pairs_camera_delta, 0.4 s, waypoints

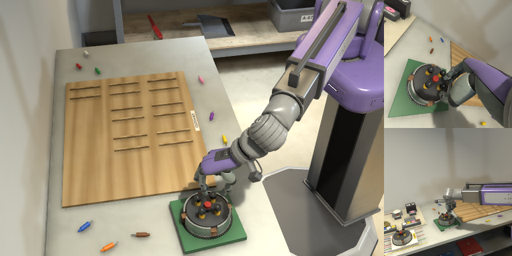R 55 155 1160, 0 74 67, -98 -13 14, 29, tips 15 25 122, 24 69 123, 6 69 123, -8 31 78, -18 32 70. Base. Camera 1847, 0 -74 -67

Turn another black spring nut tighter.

position x=+0 y=-1 z=+1 rotation rx=-0.2 ry=-4.6 rz=-3.8 grip=-1 thumb thumb_x=+0 thumb_y=+0 thumb_z=+0 index index_x=+0 index_y=+0 index_z=+0 middle middle_x=+0 middle_y=+0 middle_z=+0 ring ring_x=+0 ring_y=+0 ring_z=+0 little little_x=+0 little_y=+0 little_z=+1 | base forward=+0 left=+0 turn_left=+0.0
